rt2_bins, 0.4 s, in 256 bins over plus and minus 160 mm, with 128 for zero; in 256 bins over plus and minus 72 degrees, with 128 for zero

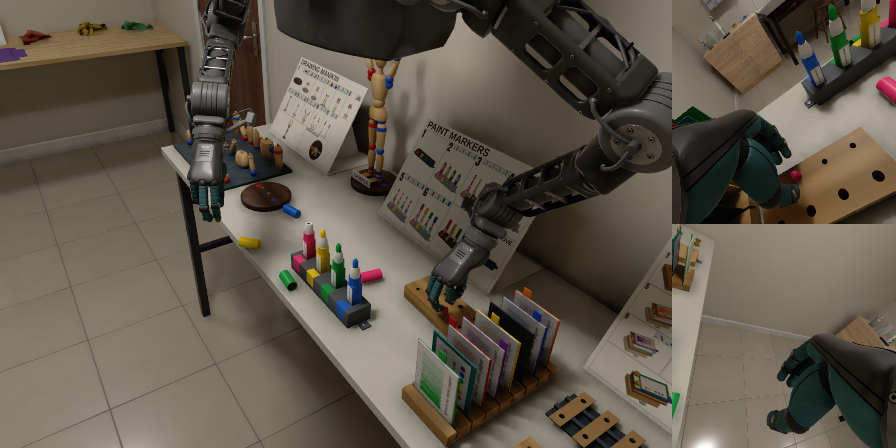R 241 -141 1023, 0 0 -100, 71 70 0, 40, tips 15 19 125, 23 74 125, 6 75 125, -10 40 66. L -41 264 876, -9 2 -100, -98 17 9, 35, tips 15 -22 124, 23 -72 125, 6 -72 126, -10 -40 66. Base. Camera 683 706 1585, -57 -62 -54, -74 67 1

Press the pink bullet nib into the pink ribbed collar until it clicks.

0 128 128 128 128 128 128 147 128 128 128 128 128 128 128 128 128 128 128 128 128 128 120 128 128 128 188 128 124 128 127 133 128 128 133 128 128 128 128 128 128 128
